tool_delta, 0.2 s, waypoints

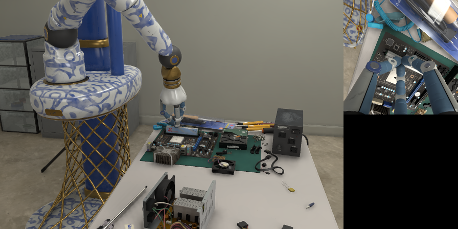R 6 446 1184, 6 97 22, 96 1 -27, 4, tips 0 -8 147, 8 5 147, -11 6 147. Camera 497, 0 33 94, 100 1 0

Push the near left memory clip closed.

R499501504500501499497t500504500i496498499m504497500
